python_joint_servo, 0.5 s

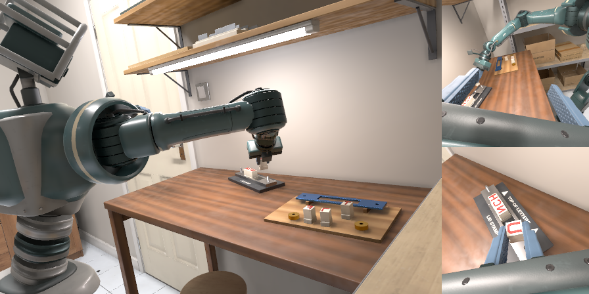R joints 97 61 -111 88 -75 25 -14, 624 -297 1006, 66 41 -63, 53 -85 0, 23. L joints 54 32 -20 93 -56 89 -72, 444 104 1213, -23 -95 -20, -85 29 -43, 110. Torso joints 426. Base. Camera -405 -747 1266, 85 51 -17, 49 -86 -15
right.servo_j([1.685, 1.060, -1.934, 1.529, -1.306, 0.434, -0.250])
right.gripper.move(0.023)
left.servo_j([0.946, 0.559, -0.355, 1.615, -0.973, 1.550, -1.263])
left.gripper.move(0.110)
torso.move(0.426)
base.move(0.000, 0.000, 0.000)

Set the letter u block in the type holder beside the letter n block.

right.servo_j([1.345, 0.826, -1.477, 1.075, -0.915, 0.826, -1.047])
right.gripper.move(0.015)
left.servo_j([0.937, 0.557, -0.351, 1.619, -0.977, 1.552, -1.266])
torso.move(0.429)
